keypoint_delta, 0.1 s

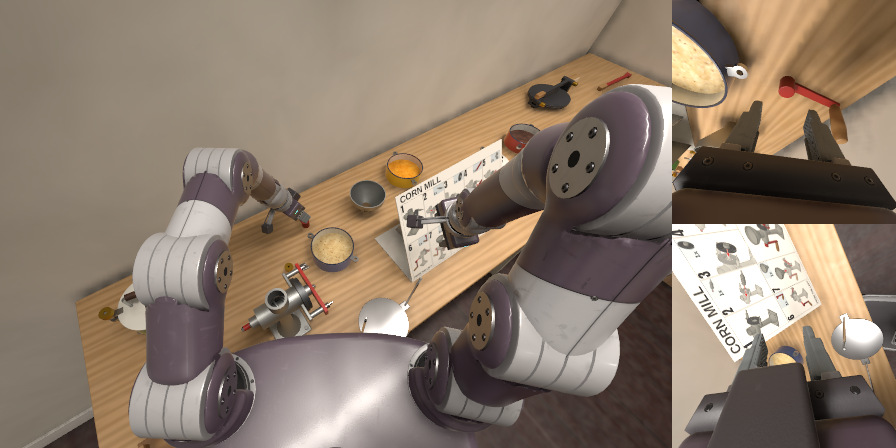R 245 566 367, 8 91 41, 21 38 -90, 48. L -120 765 562, 26 91 32, -78 0 63, 54. Base. Head -3 56. Camera 862, 0 83 56, 100 0 0

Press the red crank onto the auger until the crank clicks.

R500500500 L498505502506500502502500497 B500500500
